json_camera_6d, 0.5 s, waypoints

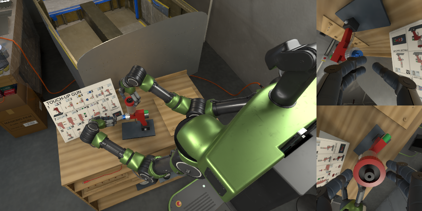R -158 -29 1117, 1 61 79, 84 43 -34, 65, tips 0 -42 145, 12 41 147, -12 41 147. L -272 80 1195, 54 -18 82, -83 -23 50, 11, tips 0 15 146, 12 -13 146, -12 -13 147. Base. Camera 2066, -1 -61 -79
{"right": {"position": [-0.158, -0.029, 1.117], "rotation": [0.544, -0.667, 0.509, 0.839, 0.429, -0.335], "gripper": 0.065, "thumb": [0.000, -0.042, 0.145], "index": [0.012, 0.041, 0.147], "middle": [-0.012, 0.041, 0.147]}, "left": {"position": [-0.272, 0.080, 1.195], "rotation": [-0.094, 0.956, 0.278, -0.835, -0.228, 0.501], "gripper": 0.011, "thumb": [0.000, 0.015, 0.146], "index": [0.012, -0.013, 0.146], "middle": [-0.012, -0.013, 0.147]}, "base": [0.000, 0.000, 0.000]}

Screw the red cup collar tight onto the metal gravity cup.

{"right": {"position": [-0.158, -0.029, 1.118], "rotation": [0.710, -0.561, 0.424, 0.704, 0.560, -0.438], "gripper": 0.049, "thumb": [0.000, -0.031, 0.145], "index": [0.012, 0.032, 0.146], "middle": [-0.012, 0.032, 0.146]}, "left": {"position": [-0.272, 0.079, 1.195], "rotation": [-0.095, 0.956, 0.278, -0.835, -0.228, 0.501], "gripper": 0.011, "thumb": [0.000, 0.015, 0.146], "index": [0.012, -0.014, 0.146], "middle": [-0.012, -0.013, 0.147]}, "base": [0.000, 0.000, 0.000]}
